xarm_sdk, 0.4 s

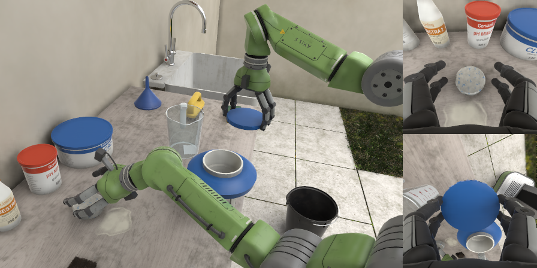R 673 50 191, 0 0 -100, -91 -41 0, 97, tips 19 -55 147, 18 58 148, -18 60 147, -18 -59 147. L 704 500 65, 63 53 -58, 64 -77 0, 90, tips 18 53 147, 18 -53 147, -18 -53 147, -18 54 147. Camera 99 567 608, 71 -45 -54, -51 -86 6
right.set_servo_cartesian([673.2, 49.9, 190.6, 179.9, 0.2, -65.8])
right.set_gripper_position(652)
right.move_thumb(18.6, -55.2, 147.1)
right.move_index(18.4, 57.6, 147.5)
right.move_middle(-18.4, 59.8, 147.5)
right.move_ring(-18.4, -58.7, 147.3)
left.set_servo_cartesian([703.7, 500.0, 64.9, -179.7, -54.9, 39.7])
left.set_gripper_position(609)
left.move_thumb(18.4, 53.0, 146.5)
left.move_index(18.4, -53.4, 146.7)
left.move_middle(-18.4, -53.4, 146.8)
left.move_ring(-18.4, 53.6, 146.8)

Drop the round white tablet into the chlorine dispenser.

right.set_servo_cartesian([673.7, 50.2, 190.1, 179.9, 0.2, -65.8])
right.set_gripper_position(551)
right.move_thumb(17.6, -10.2, 140.1)
right.move_index(21.4, -7.4, 131.5)
right.move_middle(-15.4, -7.2, 132.4)
right.move_ring(-15.4, 8.3, 131.3)
left.set_servo_cartesian([713.0, 506.1, 39.3, -179.7, -54.9, 39.7])
left.set_gripper_position(460)
left.move_thumb(18.4, 43.2, 146.5)
left.move_index(18.4, -41.0, 146.6)
left.move_middle(-18.4, -41.1, 146.7)
left.move_ring(-18.4, 42.0, 146.8)
